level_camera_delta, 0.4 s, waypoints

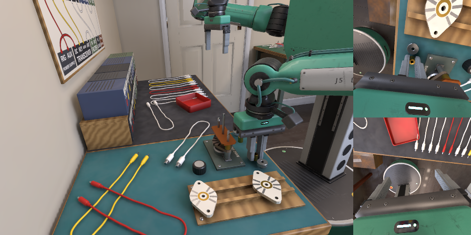R 153 140 872, 0 100 0, -43 0 90, 110. L 182 343 429, 1 100 -1, -99 1 -15, 13. Base. Camera 359, -3 46 89, 100 7 0

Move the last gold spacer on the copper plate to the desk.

R500500500 L500500500500501500515 B500499500
